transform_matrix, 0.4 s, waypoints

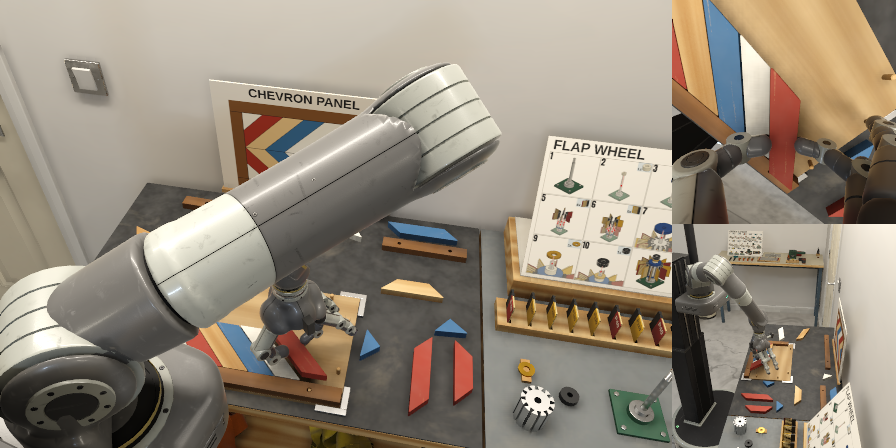R 416 -44 904, 3 -2 -100, 84 -54 3, 27, tips 0 -27 158, 30 110 167, 0 23 160, -30 110 168. Base. Camera -117 -325 1794, 68 26 -69, 38 -92 3
matrix: 0.536 0.844 0.026 0.416 0.844 -0.536 -0.015 -0.044 0.001 0.030 -1.000 0.904; gripper: 0.027; thumb: 0.000 -0.027 0.158; index: 0.030 0.110 0.167; middle: 0.000 0.023 0.160; ring: -0.030 0.110 0.168
base: 0.000 0.000 0.000

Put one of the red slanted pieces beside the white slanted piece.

matrix: 0.536 0.844 0.026 0.416 0.844 -0.536 -0.016 -0.044 0.001 0.030 -1.000 0.888; gripper: 0.012; thumb: 0.000 -0.025 0.157; middle: 0.000 0.020 0.159
